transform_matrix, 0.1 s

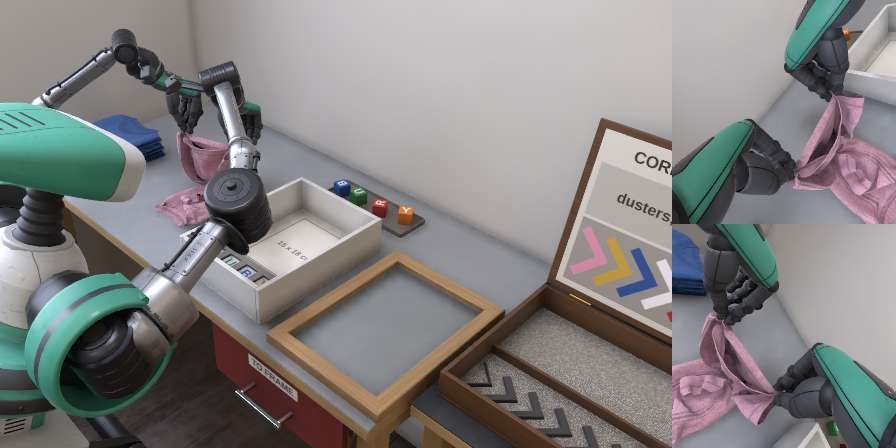R 625 186 158, -1 1 -100, 80 60 0, 0, tips 13 41 125, 22 51 126, 2 49 126, -13 47 121, -28 49 109. L 594 319 163, -1 0 -100, -96 29 0, 0, tips 14 -42 124, 21 -52 126, 5 -51 124, -12 -47 122, -27 -49 110. Base. Camera -164 -936 873, 58 59 -56, 72 -69 2
right matrix: -0.599 0.801 -0.008 0.625 0.801 0.599 0.008 0.186 0.011 -0.002 -1.000 0.158; gripper: 0.000; thumb: 0.013 0.041 0.125; index: 0.022 0.051 0.126; middle: 0.002 0.049 0.126; ring: -0.013 0.047 0.121; little: -0.028 0.049 0.109
left matrix: -0.295 -0.956 -0.006 0.594 -0.956 0.295 -0.003 0.319 0.005 0.005 -1.000 0.163; gripper: 0.000; thumb: 0.014 -0.042 0.124; index: 0.021 -0.052 0.126; middle: 0.005 -0.051 0.124; ring: -0.012 -0.047 0.122; little: -0.027 -0.049 0.110
base: 0.000 0.000 0.000

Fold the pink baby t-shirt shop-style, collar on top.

right matrix: -0.592 0.806 0.004 0.627 0.806 0.592 0.008 0.186 0.004 0.008 -1.000 0.158; thumb: 0.020 0.082 0.101; index: 0.018 0.027 0.114; middle: 0.006 0.037 0.120
left matrix: -0.303 -0.953 0.006 0.596 -0.953 0.303 -0.004 0.319 0.002 -0.007 -1.000 0.163; thumb: 0.020 -0.081 0.102; index: 0.018 -0.027 0.114; middle: 0.005 -0.042 0.120; ring: -0.012 -0.048 0.122
